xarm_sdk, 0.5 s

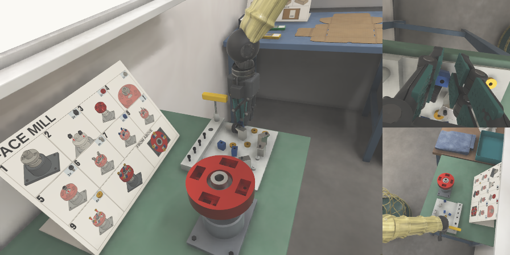R 740 -219 45, 0 0 -100, -94 34 0, 19. Base. Camera 658 434 522, 30 -73 -61, -95 -28 -14
arm.set_servo_cartesian([739.9, -219.2, 45.1, 179.9, -0.3, -109.9])
arm.set_gripper_position(147)
base.move(0.0, 0.0, 0.0)

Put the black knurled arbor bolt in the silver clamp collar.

arm.set_servo_cartesian([740.5, -218.9, 95.2, 179.9, -0.3, -109.9])
arm.set_gripper_position(2)
